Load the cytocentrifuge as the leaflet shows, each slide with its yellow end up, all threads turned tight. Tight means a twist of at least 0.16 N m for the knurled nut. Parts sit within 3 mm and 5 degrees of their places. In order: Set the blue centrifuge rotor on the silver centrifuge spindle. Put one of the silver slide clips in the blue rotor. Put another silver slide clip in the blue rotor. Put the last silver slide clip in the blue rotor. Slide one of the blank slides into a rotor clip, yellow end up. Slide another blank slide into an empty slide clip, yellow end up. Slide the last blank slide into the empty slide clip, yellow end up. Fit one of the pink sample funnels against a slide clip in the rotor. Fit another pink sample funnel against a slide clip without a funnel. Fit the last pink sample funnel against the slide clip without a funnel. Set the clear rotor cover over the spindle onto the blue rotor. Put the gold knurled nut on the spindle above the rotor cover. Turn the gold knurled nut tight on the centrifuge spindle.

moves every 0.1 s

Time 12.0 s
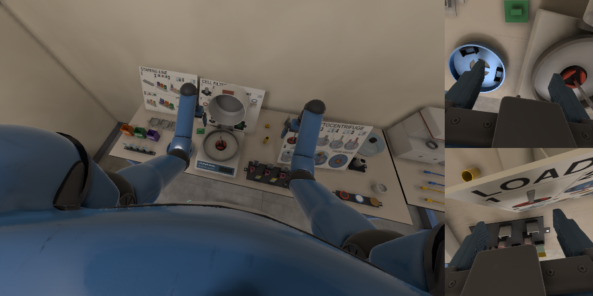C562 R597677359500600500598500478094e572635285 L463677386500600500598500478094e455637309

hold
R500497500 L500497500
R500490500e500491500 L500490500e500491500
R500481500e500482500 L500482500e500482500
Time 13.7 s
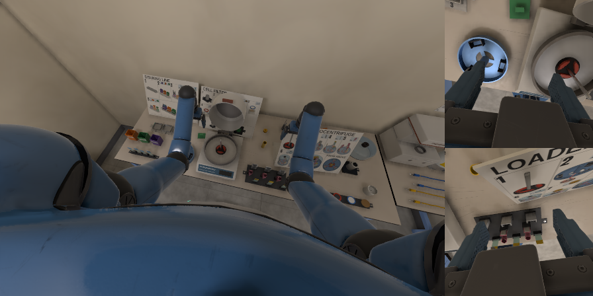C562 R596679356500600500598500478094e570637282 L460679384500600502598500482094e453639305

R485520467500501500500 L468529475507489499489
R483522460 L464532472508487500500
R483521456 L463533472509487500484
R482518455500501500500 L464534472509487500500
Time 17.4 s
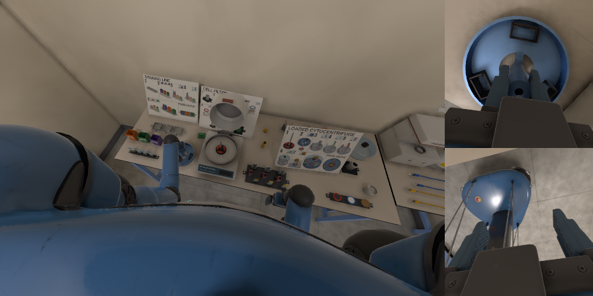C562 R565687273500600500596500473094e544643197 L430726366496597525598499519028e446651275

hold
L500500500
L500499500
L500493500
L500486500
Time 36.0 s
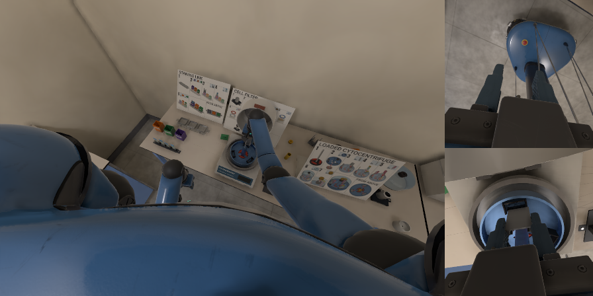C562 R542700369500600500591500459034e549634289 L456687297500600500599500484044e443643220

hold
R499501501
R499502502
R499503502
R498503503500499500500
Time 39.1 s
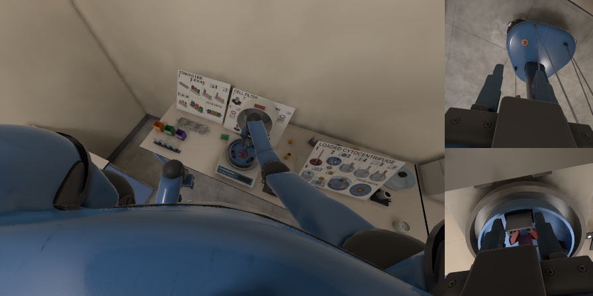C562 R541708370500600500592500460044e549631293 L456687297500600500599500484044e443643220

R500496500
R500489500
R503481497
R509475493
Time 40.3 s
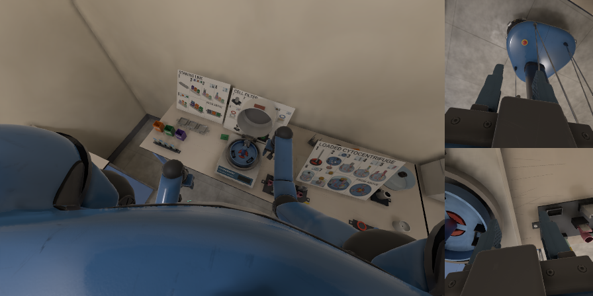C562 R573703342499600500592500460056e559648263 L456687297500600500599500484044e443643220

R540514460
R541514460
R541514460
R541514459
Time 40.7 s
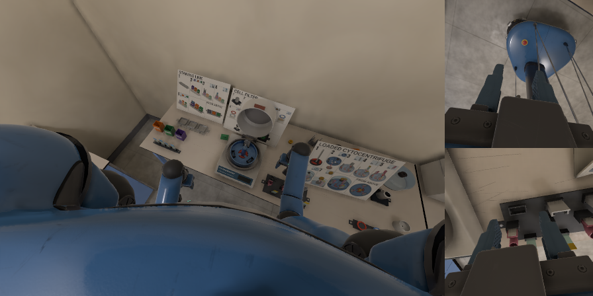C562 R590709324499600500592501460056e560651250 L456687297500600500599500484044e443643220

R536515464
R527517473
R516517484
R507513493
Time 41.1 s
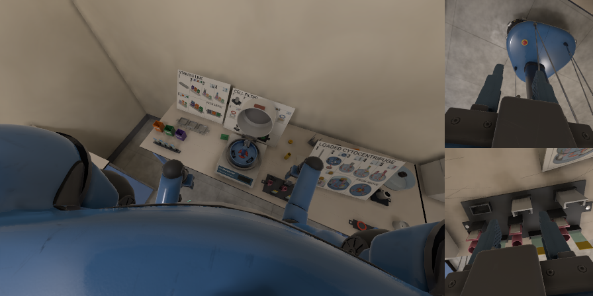C562 R602716311499600500592501460056e560652244 L456687297500600500599500484044e443643220

R502508499
hold
hold
hold
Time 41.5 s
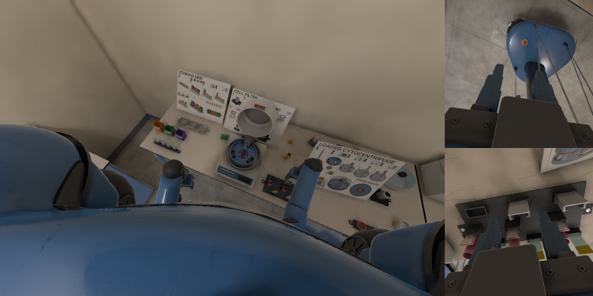C562 R603718311500600499592500460056e560652244 L456687297500600500599500484044e443643220

hold
hold
R500507500500500500497
R500514500501500500493
R500519499
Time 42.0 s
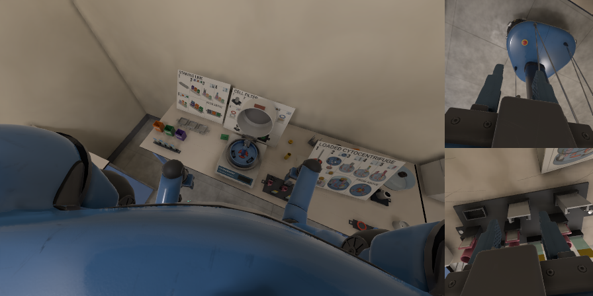C562 R603721311500600500592500460054e560652244 L456687297500600500599500484044e443643220

R500520499501500500494
R500516500
R500510500500500500493
hold
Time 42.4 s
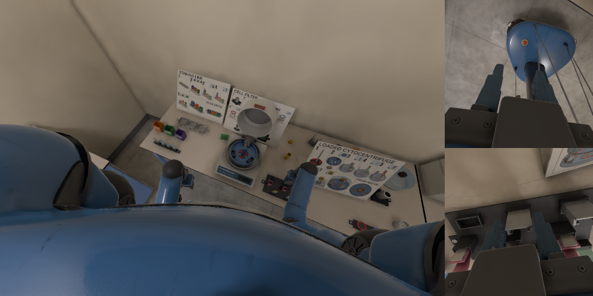C562 R603728311500600500592500460041e561652245 L456687297500600500599500484044e443643220

R500501499500500499493
hold
R499500500500500500493
hold
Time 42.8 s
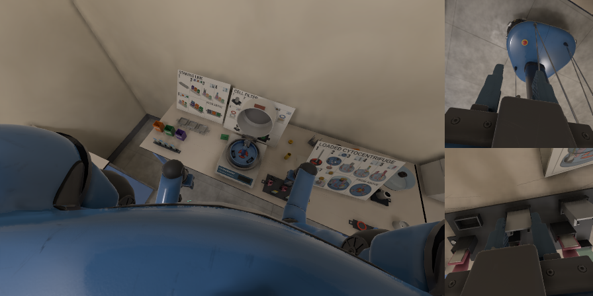C562 R603729311500600500592500460035e561652245 L456687297500600500599500484044e443643220

R500499500
R500494500
R499488500
R494481502500496500500
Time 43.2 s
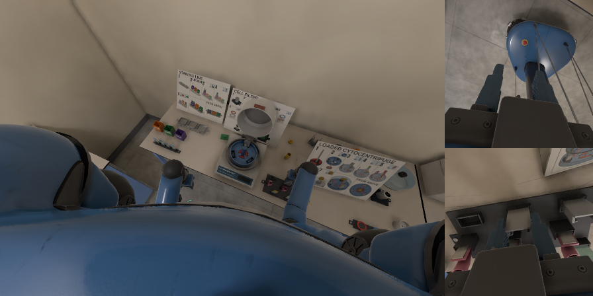C562 R603726310500600500592500460034e560652244 L456687297500600500599500484044e442643220

R486476504500491500500
R473477508500484500500
R461481511500476501500
R456482513500473501500
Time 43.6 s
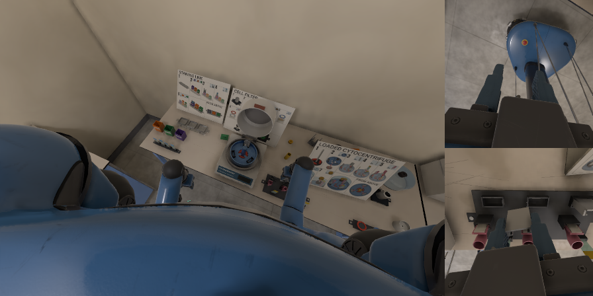C562 R592716314500600501599500483034e557652242 L456687297500600500599500484044e443643220

R456482514500473500500
R456483513500472500500
R456483513500472501500
R456482513499473501500
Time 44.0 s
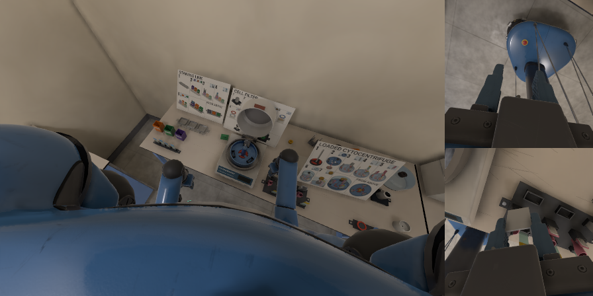C562 R572708320501600501597499526034e556652241 L456687297500600500599500484044e443643220

R456482514499473501500
R455482514500472501500
R455482514500472501500
R456482513500473501500
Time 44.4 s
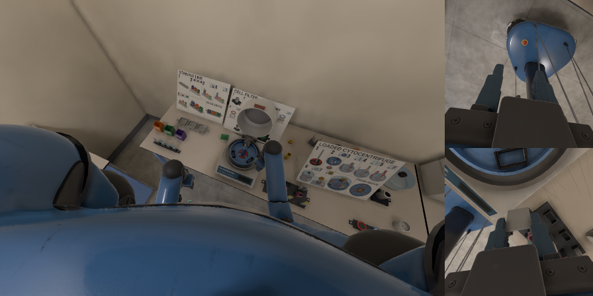C562 R552701326500600500577500563034e554652247 L456687297500600500599500484044e443643220

R456482514500473500500
R456482514500472500500
R457484515500472501500
R462490520500473501500
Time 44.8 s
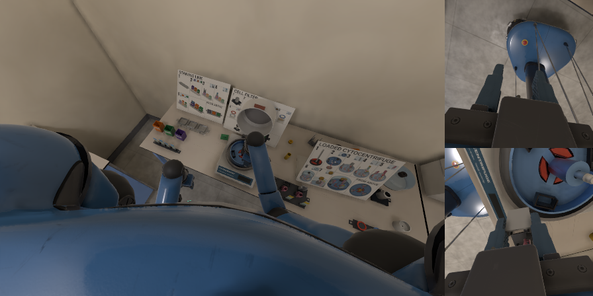C562 R533693333500600500544500590034e550650256 L456687297500600500599500484044e443643220

R467496526500473500500
R473504533500473500500
R479511537500474501500
R486514533500478501500
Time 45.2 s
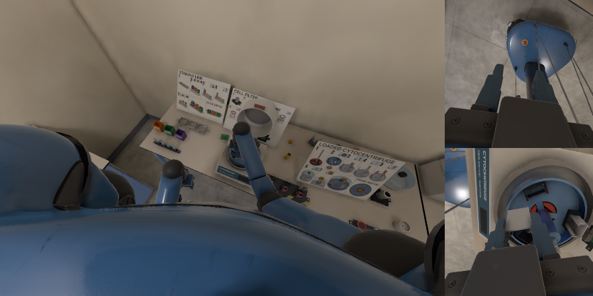C562 R521695347500600499504501600034e544644271 L456687297500600500599500484044e443643220

R491514525501484500500
R495511513501491500500
R499508504
hold
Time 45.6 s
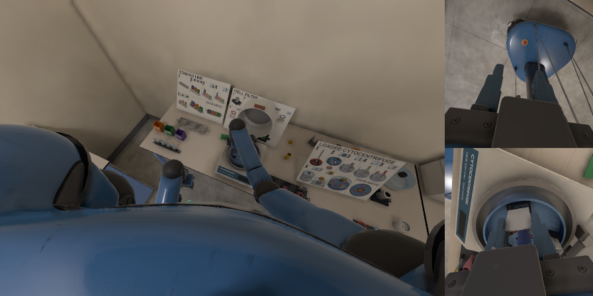C562 R518700354500600499488501599034e541641277 L456687297500600500599500484044e443643220

hold
hold
hold
hold
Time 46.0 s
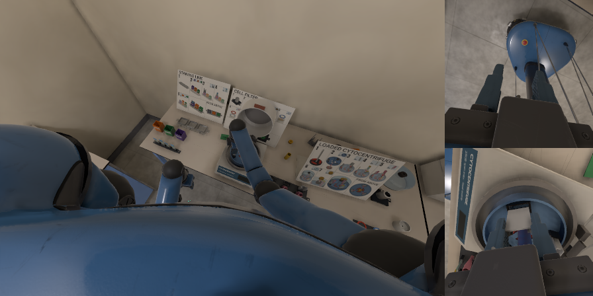C562 R518700354500600500488500599034e542641277 L456687297500600500599500484044e443643220

hold
R501500499
hold
hold
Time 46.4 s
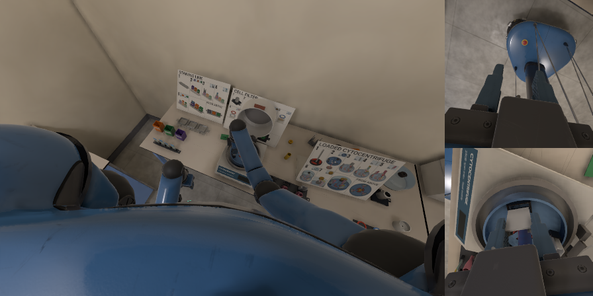C562 R518700354500600500488500599034e542641277 L456687297500600500599500484044e443643220

hold
R500501500
R499503500501501499500
R499504500
R500505500
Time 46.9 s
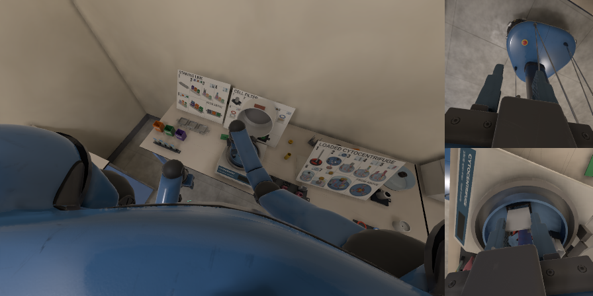C562 R518701353501600500489500599034e541641277 L456687297500600500599500484044e443643220

R500505500
R500505500
R500505500
R500505500
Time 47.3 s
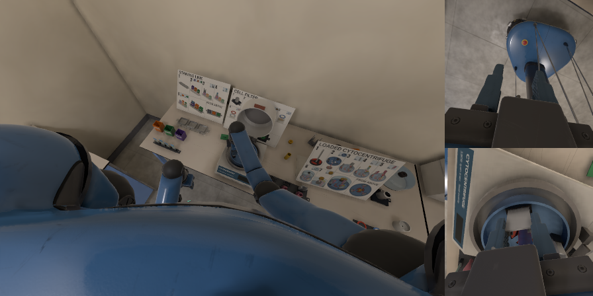C562 R518704354501600500489500599034e541641277 L456687297500600500599500484044e443643220

R500505500
R500505500
R500505500
R500505500
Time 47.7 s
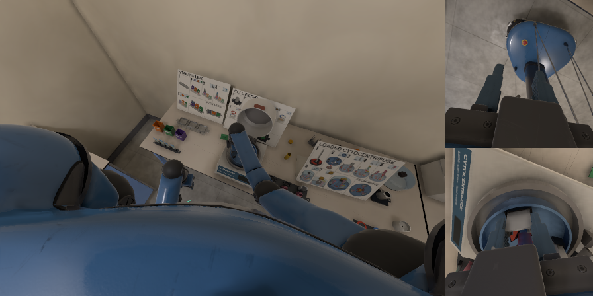C562 R518706354501600500489500599034e541641277 L456687297500600500599500484044e443643220

R500505500
R500505500
R500504500
R500502500
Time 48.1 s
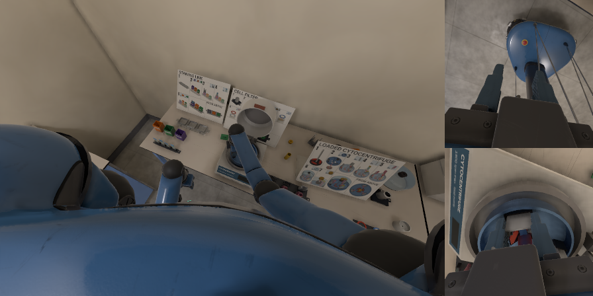C562 R518708354501600500489500599034e541641278 L456687297500600500599500484044e443643220

hold
hold
R500501500500500500510
hold
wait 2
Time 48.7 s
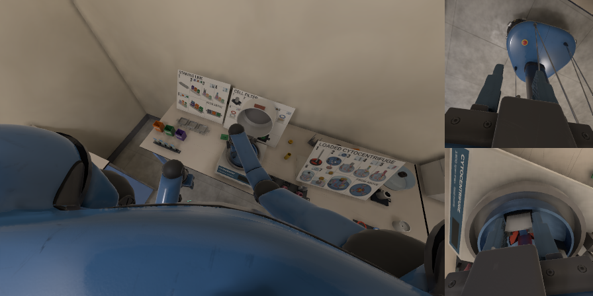C562 R518709354501600500489500599045e541641278 L456687297500600500599500484044e443643220

hold
hold
R500497500
R500491499
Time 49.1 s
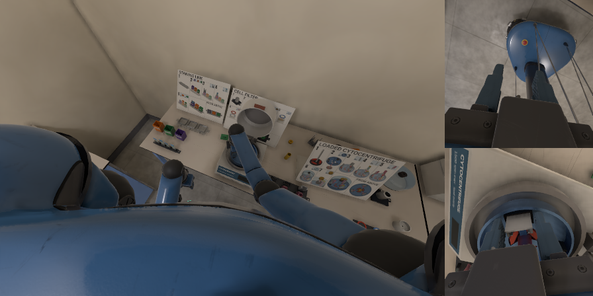C562 R518708354501600500489500599044e541641278 L456687297500600500599500484044e443643220

R501484497500501500500
R504477491500503500500
R508476482500509500509
R515485467500518500500
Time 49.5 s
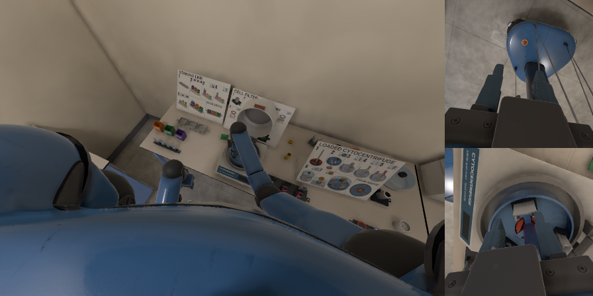C562 R520699349501600501496499600044e543643272 L456687297500600500599500484044e443643220

R523495458499525500512
R533501460499528500500
R542505467500529500500
R549508475500529500500
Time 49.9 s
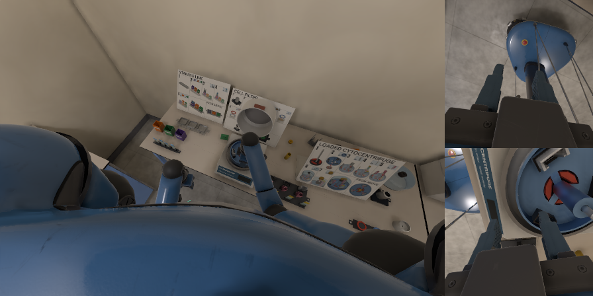C562 R533699333501600501536499593056e550650255 L456687297500600500599500484044e443643220

R553509480499528500500
R554509482499527500500
R554509483500528500500
R554509483500528500500
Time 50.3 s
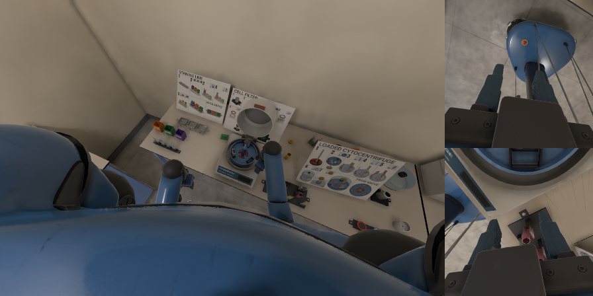C562 R557703324500600500572500570056e555652244 L456687297500600500599500484044e443643220

R554509482499528499500
R554509482500528499500
R555509483500528499500
R555509483500528499500
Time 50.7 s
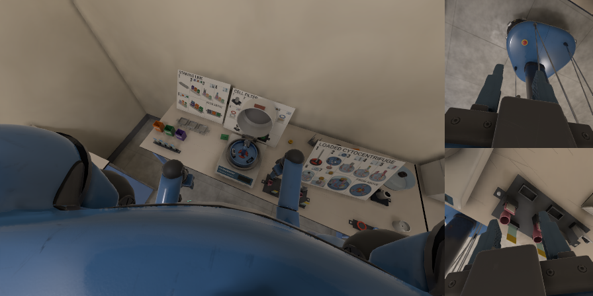C562 R581707316500600500594500533056e556652240 L456687297500600500599500484044e443643220

R555508483500527499500
R555508483500527499500
R555508483500528499500
R555509483500528500500
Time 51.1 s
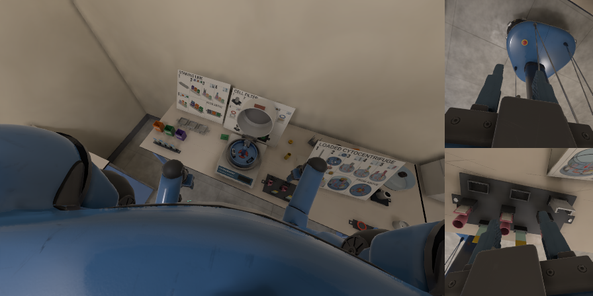C562 R605710308500600500600500491056e559652242 L456687297500600500599500484044e443643220

R551510485500525500500
R539513488499520499500
R525515492499513499500
R512512497500506499500
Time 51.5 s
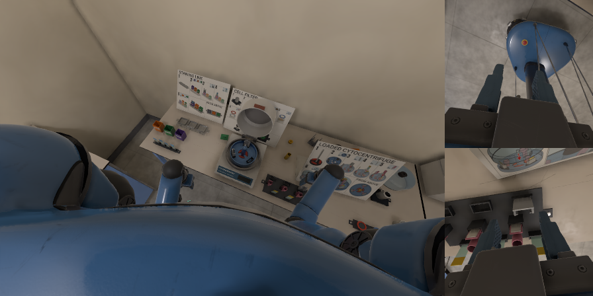C562 R622716302499600500592501461056e565651246 L456687297500600500599500484044e442643220

R503508499
hold
hold
hold
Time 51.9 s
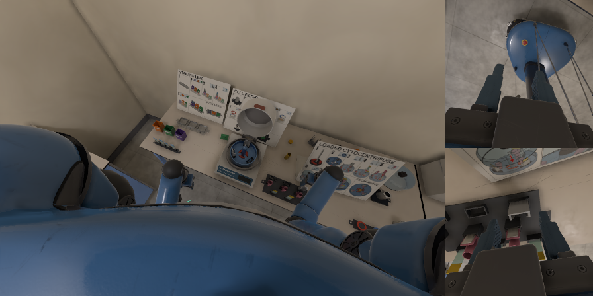C562 R623718302500600500592500460056e566651246 L456687297500600500599500484044e443643220

R501507501500500500497
R501514500500500500493
R500519500
R500520500
